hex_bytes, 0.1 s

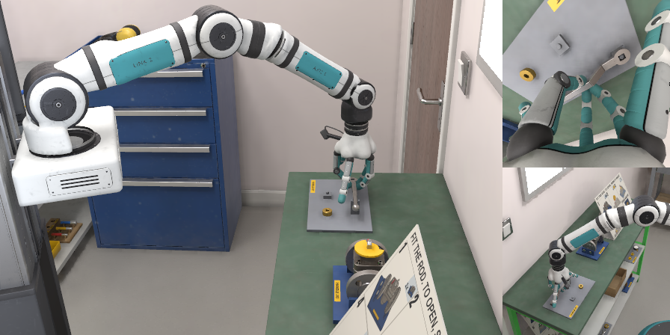R 237 739 1379, 0 100 0, 99 0 -12, 10, tips 0 -12 146, 111 -36 131, 7 11 146, -7 11 146, -109 -35 133. Camera 1640, -2 44 90, 100 5 0

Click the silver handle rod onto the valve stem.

7FE805801800800800FFF8008157EB7E58088147F77F47F38087F37EA82080681D
